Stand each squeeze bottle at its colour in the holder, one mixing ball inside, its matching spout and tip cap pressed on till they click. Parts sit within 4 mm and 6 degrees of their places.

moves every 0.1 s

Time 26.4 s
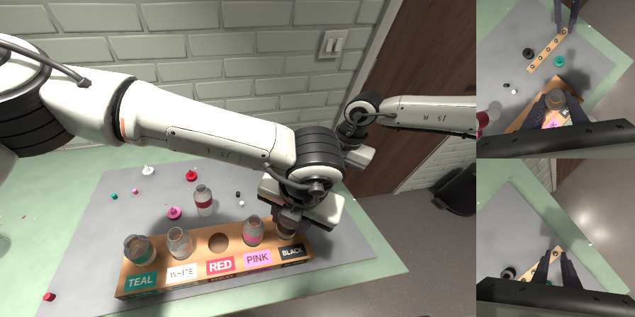C544 R570620339500600500576500435025e619531286 L532607301511597519587500450046e451522288

R500507500 L500506499
R500506500
R500504500
R500502500
hold
hold
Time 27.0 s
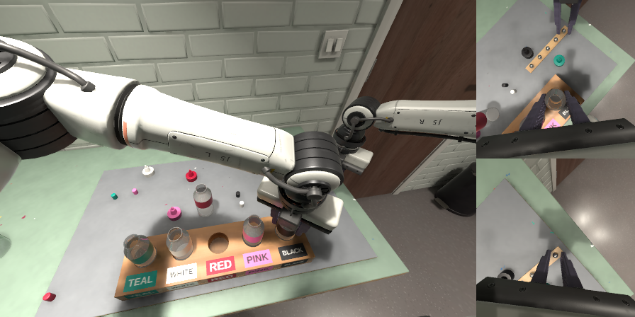C544 R570622339500600500576500435025e619532287 L532608301511597520587500450046e452522289

R500500500500500500475 L500500500500500500513
hold
hold
hold
hold
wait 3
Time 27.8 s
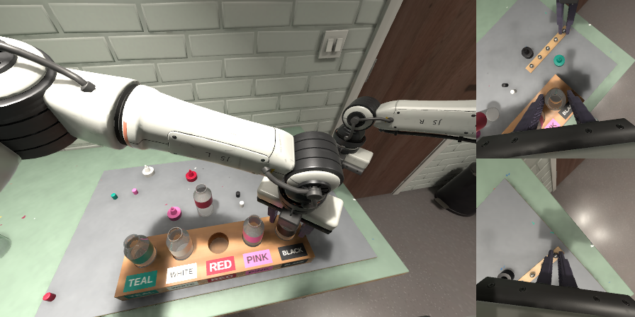C544 R570622339500600500576500435012e619532287 L532608301511597520587500450059e452522289

L500493500
L500484501
L500471501
L499461500e496480494
L496461501e494479493
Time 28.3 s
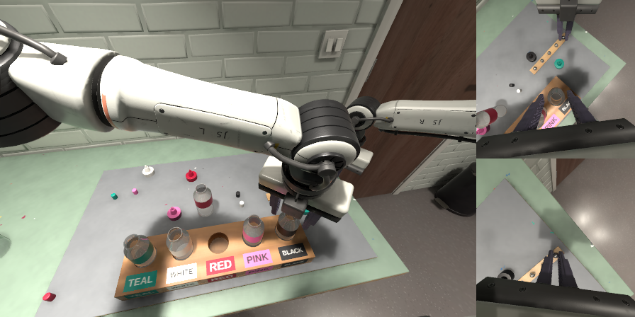C544 R570622339500600500576500435012e619532287 L532596301512597520587500450059e450516287

L490468502499499501500
L479480504498497501500
R499499500 L469491507497495501500
R497491499 L459499509497495502500
R494482496 L454504510496494502500
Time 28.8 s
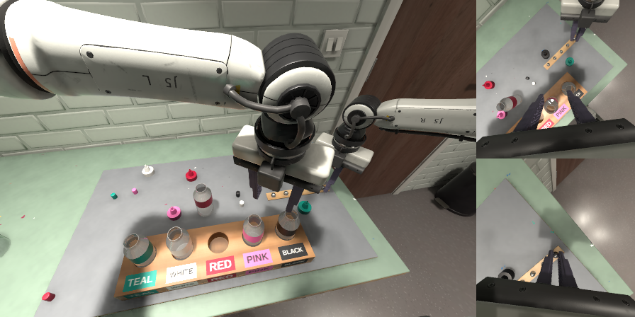C544 R570621339500600500576500435012e619531286 L521585304509598517589500454059e438511285

R485472489e499485498 L451505510496493502500
R475466481e496482500 L451505510496493502500
R467465476 L452505509496494502500
R463470474 L452505510496494502500
R462473472 L452505510496494502500
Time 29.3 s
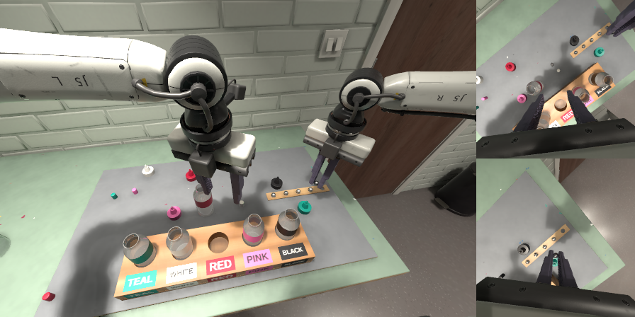C544 R556603329500600501576500435012e617523287 L492588310504599510594499467059e417515282

R460475471 L452505510496493502500e469503487
R459477471 L452504510496493502500
R459479471 L453504510496493502500
R458481470e472480513 L456507509496494501500
R458482470e468478512 L462510508497495501500
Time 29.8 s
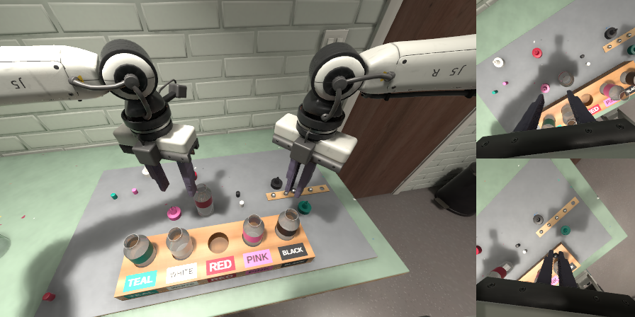C544 R533591313500600500576500435012e605513293 L466591315501600503598499479059e401519274

R457486469e465481512 L473520506498496501500
R459492470e463485512 L484529503499498501500
R466502475e466491511 L493533502
R474512481 L498532500
R485516490 L501523500
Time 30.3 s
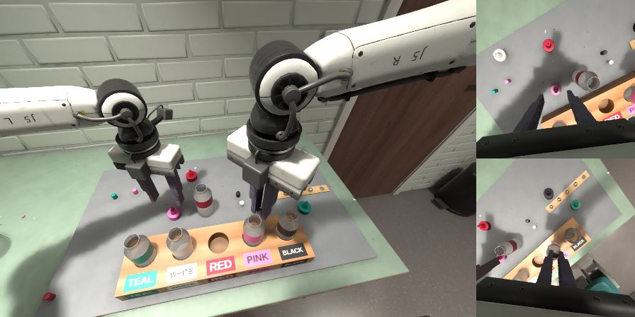C544 R513590298500600500576500435012e586506300 L457606317500600500598500482059e397526274

R494514497 L501514500500500500500
R499508499 L500506501
L500502500
hold
hold
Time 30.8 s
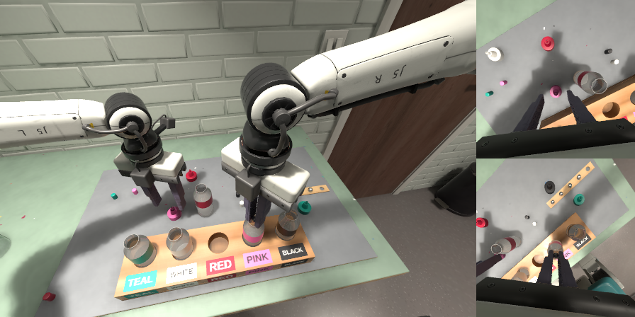C544 R511593297500600500576500435012e584508301 L457610317500600500598500482059e397528274

hold
R500500500500500499513 L500501500500500500467
L501504500
L501509500
L500512499
L500513500
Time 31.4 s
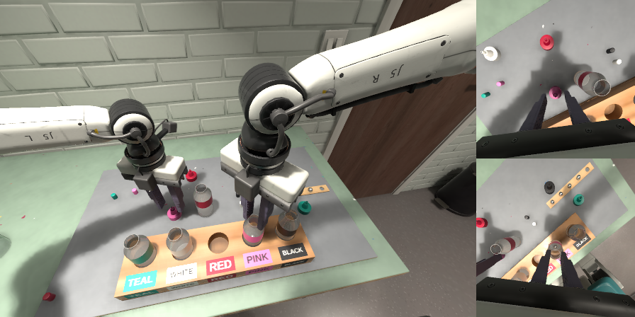C544 R511594297501600500576500435025e584508301 L458614317500600500598500482035e397530275

L500513500
L500512500
L500509500
L500506500
L500504500
